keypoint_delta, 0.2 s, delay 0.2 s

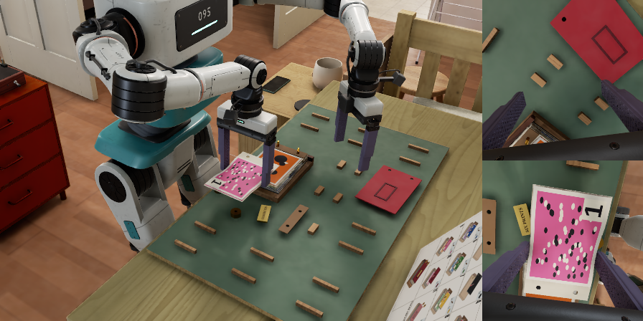R 20 753 999, -1 100 -1, -84 0 54, 102. L 283 748 1086, -1 100 1, 31 1 -95, 119. Base. Camera 844, 1 58 81, 100 -1 0

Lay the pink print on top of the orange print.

R558500575498500504505500499 L583509461559500536443501463 B500500500
